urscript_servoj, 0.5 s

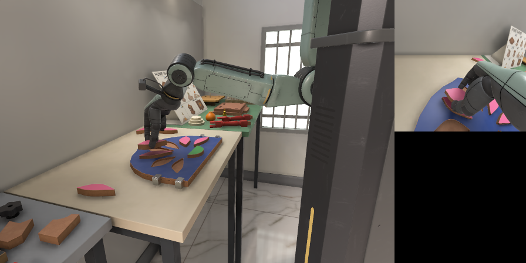R joints -72 -7 111 -25 -74 64, 288 416 70, -5 25 -97, 97 22 1, 22, tips 20 27 149, 20 82 150, 8 54 76, -13 52 67. Torso joints 730. Base. Camera -436 410 302, 94 -20 -28, -22 -98 -4
servoj([-1.2485, -0.1154, 1.9442, -0.4432, -1.2914, 1.1134])
rq_move(206)
set_thumb([0.020, 0.027, 0.149])
set_index([0.020, 0.082, 0.150])
set_middle([0.008, 0.054, 0.076])
set_ring([-0.013, 0.052, 0.067])
set_torso([0.730])
set_base([0.000, 0.000, 0.0000])

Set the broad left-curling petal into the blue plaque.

servoj([-1.2311, -0.2758, 2.0364, -0.1989, -1.0933, 0.7240])
rq_move(240)
set_thumb([0.020, 0.038, 0.147])
set_index([0.021, 0.073, 0.148])
set_middle([0.008, 0.055, 0.076])
set_base([0.000, 0.000, 0.0001])
